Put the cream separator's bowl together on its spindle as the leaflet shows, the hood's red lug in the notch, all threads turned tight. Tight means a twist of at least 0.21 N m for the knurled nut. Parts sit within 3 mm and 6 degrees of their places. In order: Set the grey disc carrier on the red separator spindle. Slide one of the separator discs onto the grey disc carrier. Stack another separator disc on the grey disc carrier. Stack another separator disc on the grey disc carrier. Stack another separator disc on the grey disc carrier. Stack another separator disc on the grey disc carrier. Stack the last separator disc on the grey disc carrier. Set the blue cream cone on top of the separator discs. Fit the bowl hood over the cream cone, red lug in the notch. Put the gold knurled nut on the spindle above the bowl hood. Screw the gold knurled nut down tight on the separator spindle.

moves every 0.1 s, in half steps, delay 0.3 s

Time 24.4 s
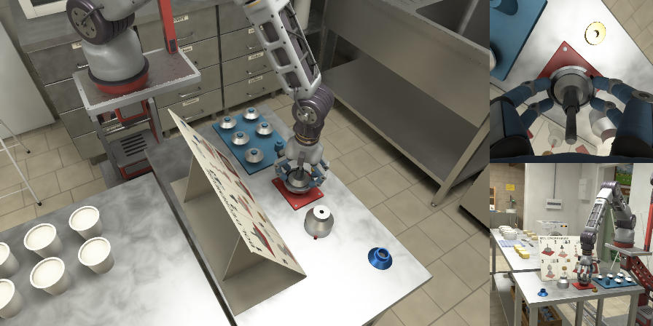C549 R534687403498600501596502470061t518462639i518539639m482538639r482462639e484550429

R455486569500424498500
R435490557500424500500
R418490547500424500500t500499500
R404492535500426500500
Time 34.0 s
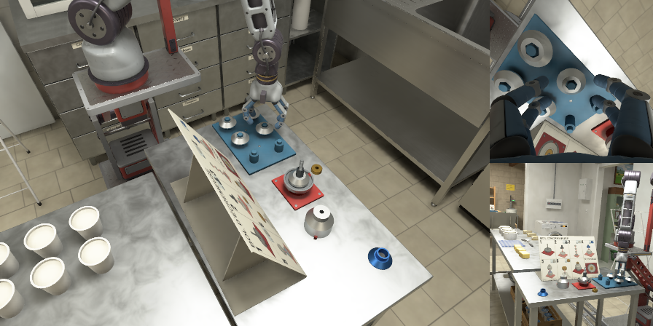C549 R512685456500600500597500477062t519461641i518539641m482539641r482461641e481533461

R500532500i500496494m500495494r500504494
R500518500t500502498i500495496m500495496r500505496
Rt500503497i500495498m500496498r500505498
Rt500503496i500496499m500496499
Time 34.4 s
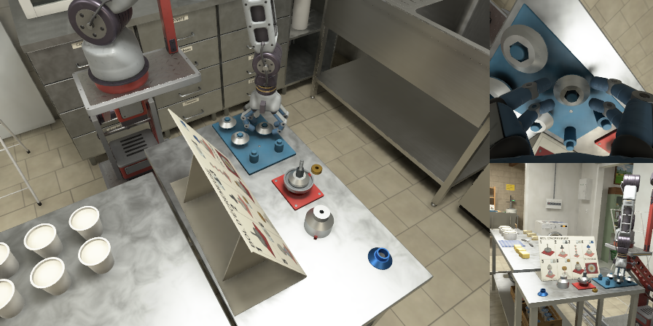C549 R512694457500600500597500477053t519465635i518533633m482533632r482467632e486540460

Rt500504498i500499500m500495500r500501500
Rt500504499m500495500
Rt500504500m500501500
R500498500t500499501i500497499m500498499r500503499
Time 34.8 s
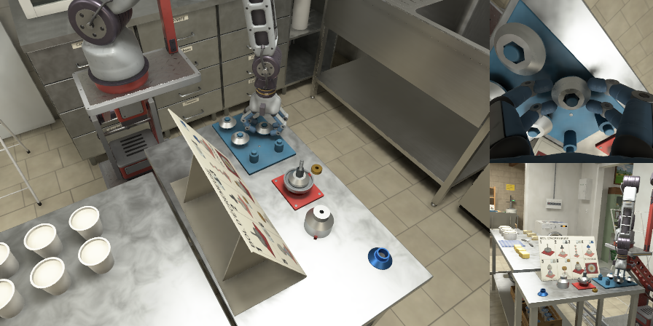C549 R512694456500600500597500477046t519468631i518530631m482528631r482470631e487540460

R500488500t500501500i500493498m500494498r500507498
R500474500t500503499i500490497m500490497r500509497
R500464500t500502499i500495498m500495498r500505498
R505458495
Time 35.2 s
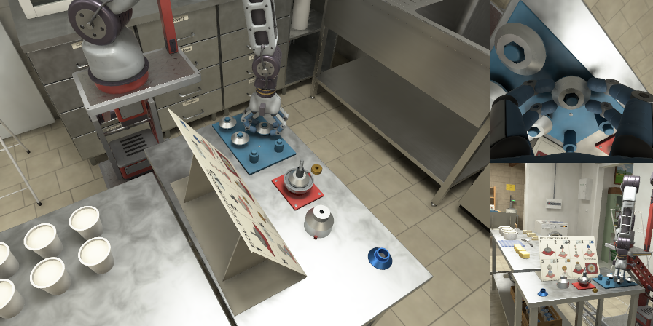C549 R512694456500600500597500477044t519469632i518529631m482528631r482471631e487540460

R525450474500506500500
R550446451500512500500r500506498
R571448428500518500500
R579450415500520500500
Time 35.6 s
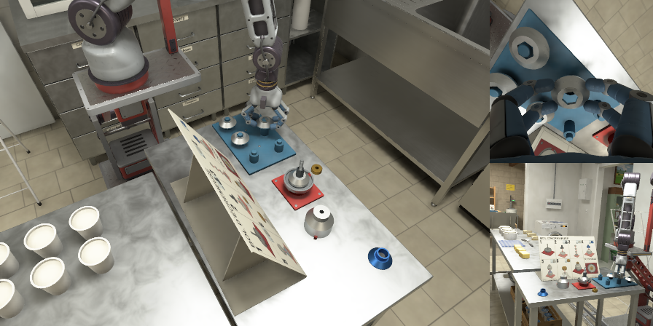C549 R513685455500600500597500475042t519470631i518527630m482526630r482471631e481534460

R571452402500522500500
R556454392500522500500
R537456384500520500500
R522458378498520500500
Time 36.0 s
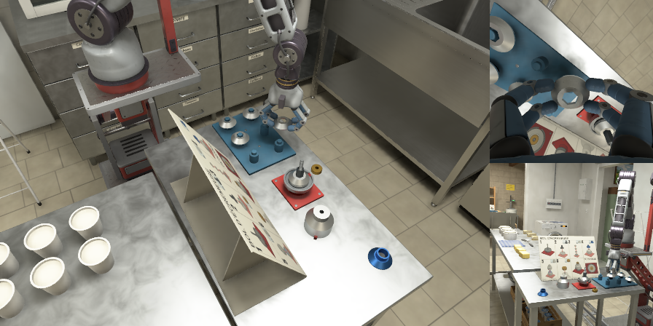C549 R528675438500600500593500462041t519470631i518527630m482526630r482471631e479533452

R510466378498520500500
R504480382500518500500
R500504413500514500500
R499520450
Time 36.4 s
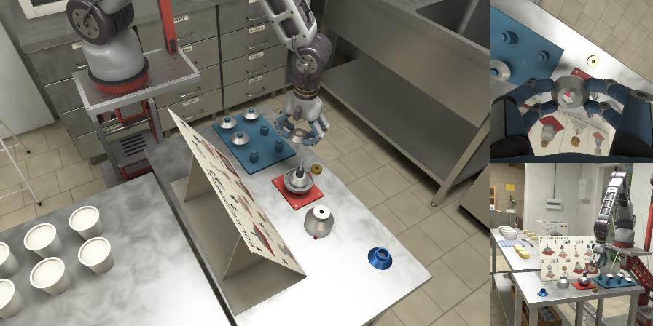C549 R534666414500600500586500449041t519470631i518527630m482526630r482471631e476534440

R500520482498504500500
hold
hold
hold
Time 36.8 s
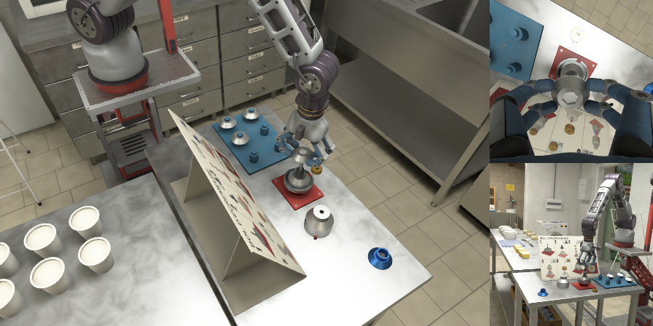C549 R534669401500600501583501444041t519470631i518527630m482526630r482471631e476538433

hold
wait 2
R500518498502508502500
R501536496502516502500
R501558496502516502500
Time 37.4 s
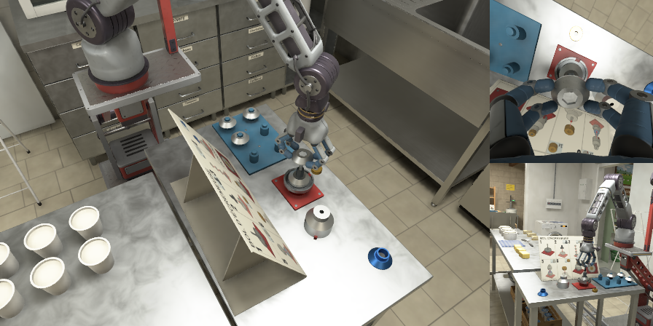C549 R534669402500600500582500443041t519470631i518527630m482526630r482471631e476538433

R500562500
R500558500
R500544500
R500536500
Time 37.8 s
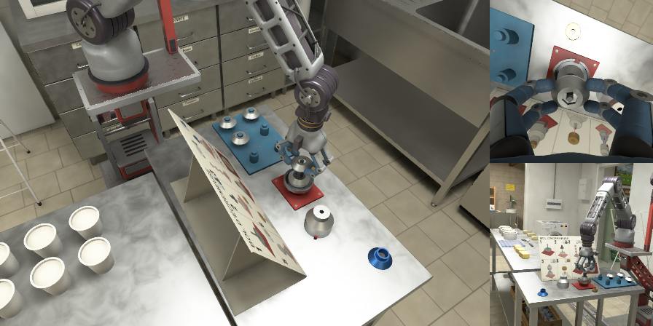C549 R534677401499600502577502436041t519470631i518527630m482526630r482471631e479543431

R498534500
R500522500
hold
hold
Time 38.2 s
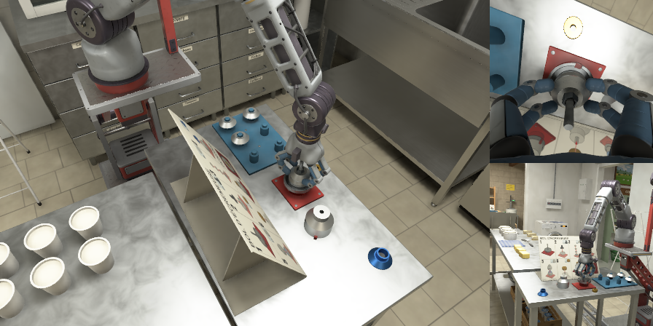C549 R534686401499600502577502436041t519470631i518527630m482526630r482471631e483549429

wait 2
Rt500501500i500498499m500498499r500505498
Ri500499500m500499500r500502500
Rt500499500i500501500m500501500r500499500
hold
Rt500498500i500501500m500501500r500498500
Ri500501500m500501500
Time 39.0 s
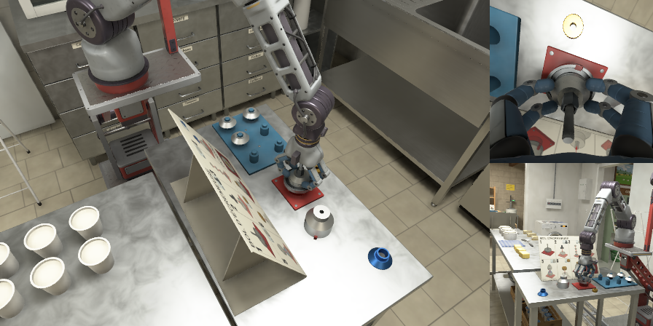C549 R534688401499600501577502436042t519470631i518527630m482526630r482471631e484551428

Rt500496501i500503500m500504500r500497502
Rt500495504i500507505m500508505r500494506
Rt500497504i500507506m500508506r500495505
hold
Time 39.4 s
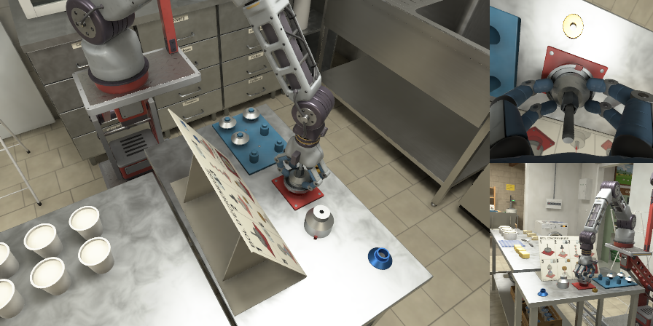C549 R534688401499600501577502436046t519467632i518529630m482528630r482469631e484551428

R500496500t500502500i500501501m500501501r500500499
R500482500t500498504i500503504m500503504r500497504
R498460502500498500500t500494509i500506509m500507509r500494509
R495428511500492500500i500506508
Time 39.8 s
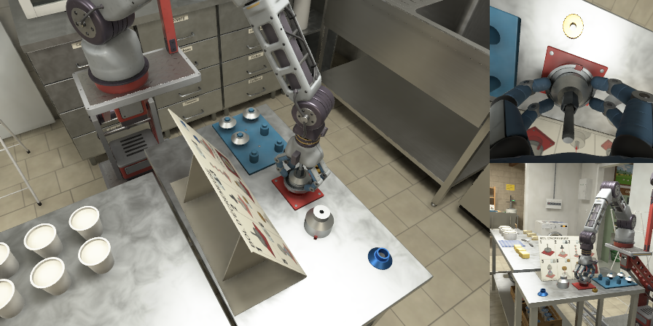C549 R534688401499600501577502436056t519464635i518536636m482536636r482464636e484551428

R491406525500482500500r500497505
R483412551500464500500
R474442574500446500500
R462482594500430500500
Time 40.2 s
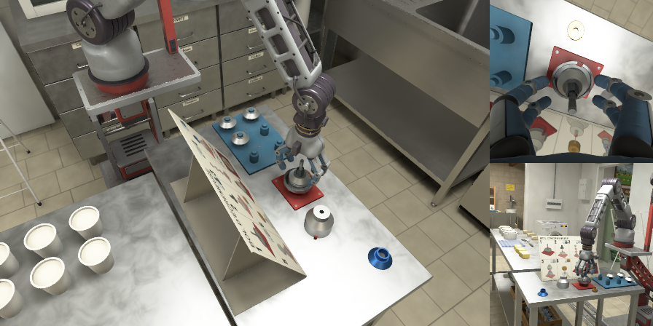C549 R533675403499600501581502441068t519459644i518543644m482543644r482458644e478541432

R453514599500422500500t500499500
R438532597500420500500
R425534589500422500500
R411532577500424498500
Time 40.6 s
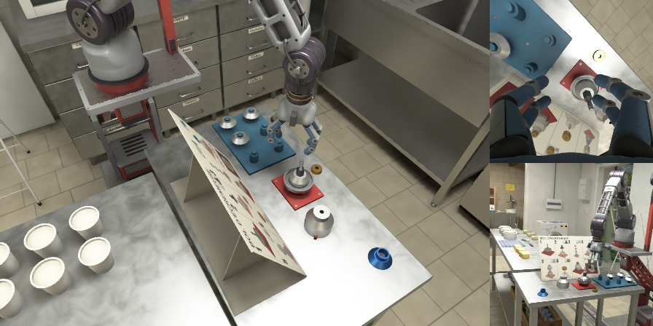C549 R527668418499600501597501476068t519459644i518543644m482543645r482457645e474532440

R402532566500424500500
R397532556500428500500
R402532552500434500500
R424530536500452500500
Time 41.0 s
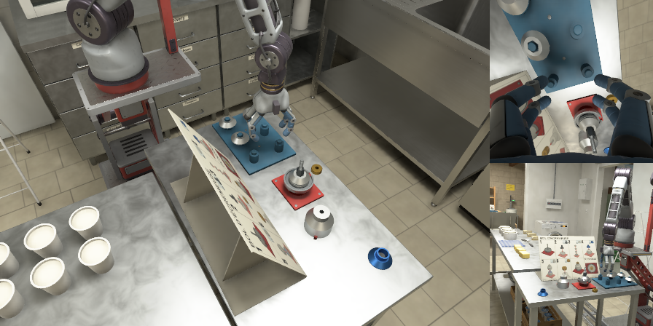C549 R509676437500600500593500536069t519458645i518543644m482543645r482457645e471527449

R453526525500470500500
R479518511500486502500
hold
hold
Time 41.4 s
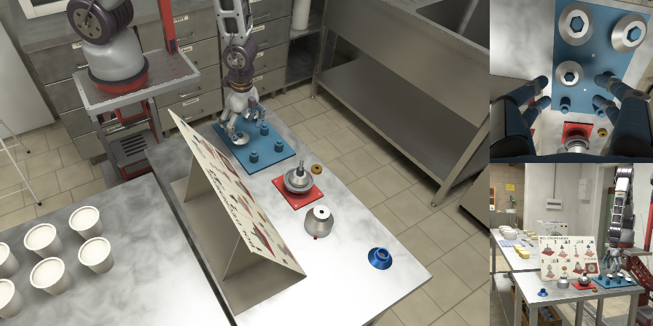C549 R494681444501600500576500565069t519458645i518543644m482543645r482457645e471526451

hold
hold
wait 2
R500514500t500503495i500496495m500496495r500504495
R500530500t500505493i500495493m500495493r500505493
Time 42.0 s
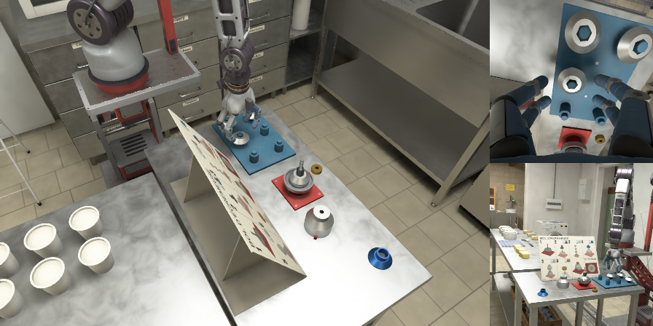C549 R492682445500600500573500568069t519458645i518543644m482543645r482457645e473527451

R502544500t500505493i500495493m500495493r500504493
R502546500t500503495i500496493m500496493r500504493
R502542500t500502497i500496493m500496493r500504493
R500532500i500496494m500496494r500505494
R500518500500500498500t500502498i500495497m500495497r500505497
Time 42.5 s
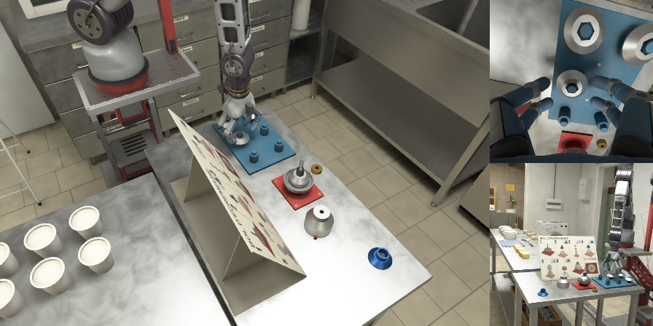C549 R492687445500600500573500568058t519463638i518537638m482537638r482463639e477532450

Rt500503497i500495499m500495499r500505499
Rt500504496i500495500
Rt500504497i500495500m500495499r500501499
Rt500504499i500501500m500499500
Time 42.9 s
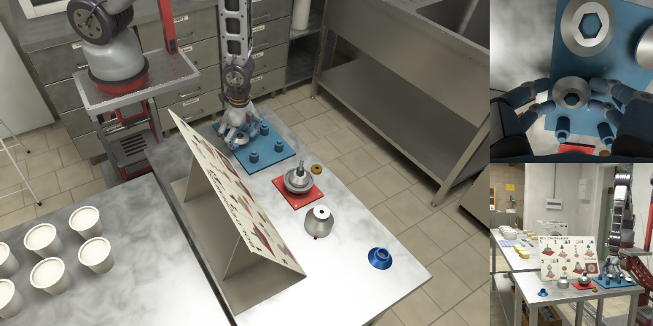C549 R492694445500600500573500568049t519466634i518531631m482531631r482469631e482538448

Rt500499501i500499499r500501499
R500498500t500501500i500496498m500496498r500505498
R500488500t500503499i500491497m500492497r500508498
R500476500t500505498i500491497m500491496r500509497
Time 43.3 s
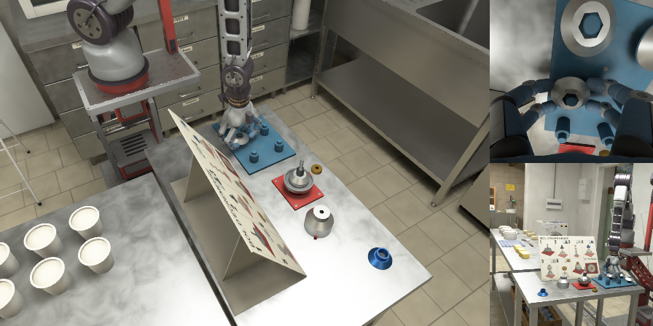C549 R492694445500600500573500568044t519469631i518529631m482528631r482470631e482538448

R500466500t500502500i500495499m500496499r500506499
R504460497
R521456479i500496499
R542454454502502500500t500502499
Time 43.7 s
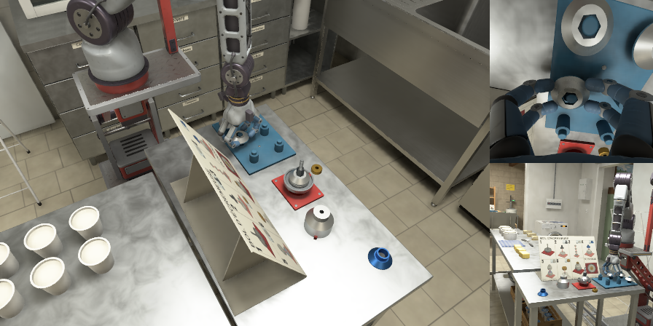C549 R492692445500600500573500568041t519470631i518526630m482526630r482471630e480535449

R563456431
R574456419500504502500
R581458414
R581460414500504500500
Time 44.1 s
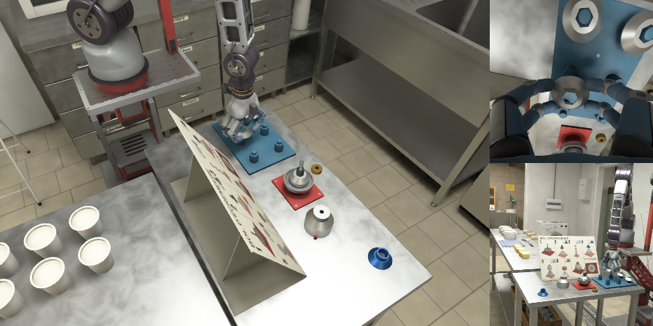C549 R498682439501600500574499568041t519470631i518526630m482526630r482471631e472528447

R581464414
R581466412500504500500
R581468414
R576474419498502500500
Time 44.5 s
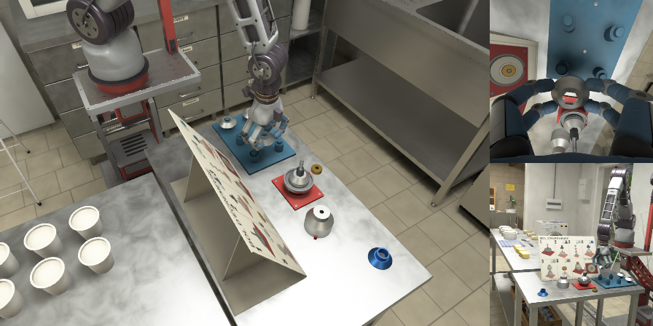C549 R514674422500600501575499566041t519470631i518526630m482526630r482471631e471530440

R558488438498502500500
R537500459
R518504481
hold
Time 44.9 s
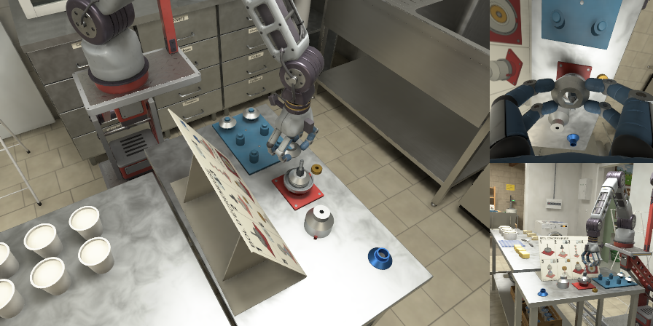C549 R530668405499600501576500565041t519470631i518526630m482526630r482471631e475536434

hold
hold
hold
hold
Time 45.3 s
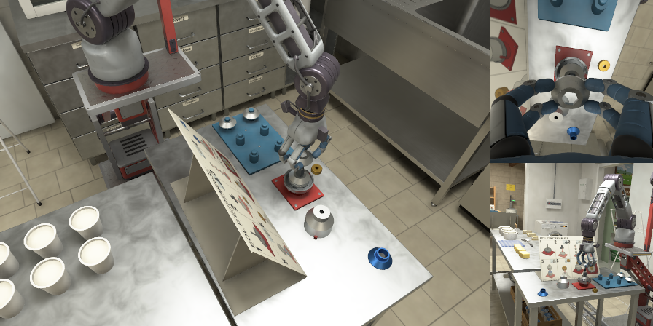C549 R534669401499600500577500564041t519470631i518526630m482526630r482471631e476538433

hold
R502516500500502500500
R504534501498502502500
R504554501498502502500
R502560502
R500556500
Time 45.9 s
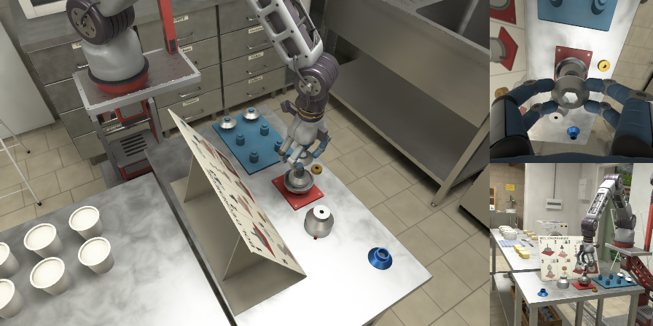C549 R534671402499600500577500564041t519470631i518526630m482526630r482471631e478540432

R502542500
R500534500
R500532500
R500520500
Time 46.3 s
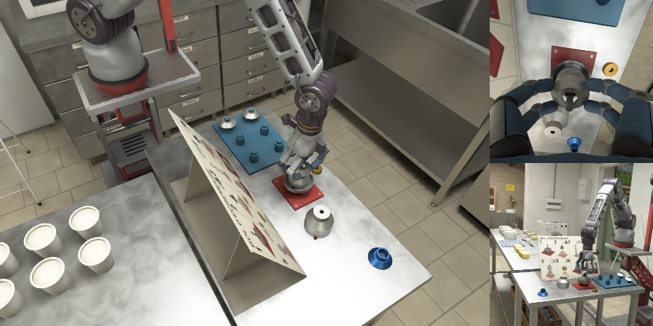C549 R534681402498600500577502563041t519470631i518526630m482526630r482471631e481546431

Rm500497500
R500500500
hold
Ri500497499m500498499r500504498
